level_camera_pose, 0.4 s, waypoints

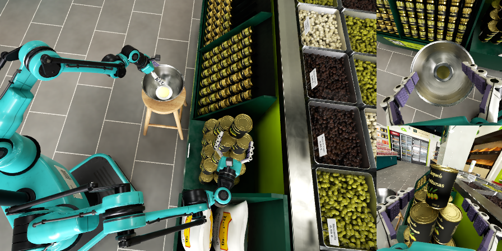R 258 883 297, 32 9 94, 95 0 -32, 116. L -89 1085 737, 49 85 18, 35 0 -94, 108. Camera 1759, 6 93 36, 100 -6 0
R564721324532509594595500468116 L478771434549585518535500406108

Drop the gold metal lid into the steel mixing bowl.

R559718307531509595595500468116 L477760434550585519535500406116
